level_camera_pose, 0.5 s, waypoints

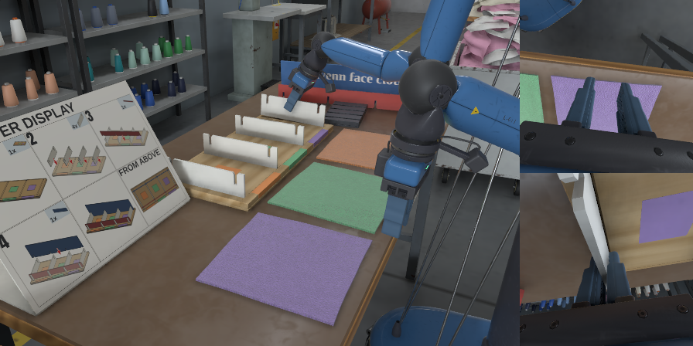R 93 457 1422, -41 89 21, -46 0 -89, 10. L 214 398 632, -6 100 4, -52 0 -86, 30. Base. Camera 527, 0 44 90, 100 1 0
R523614606459589521454500411010 L554599408494600504448500414030 B500500500

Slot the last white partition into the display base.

R524618605462590519454500411000
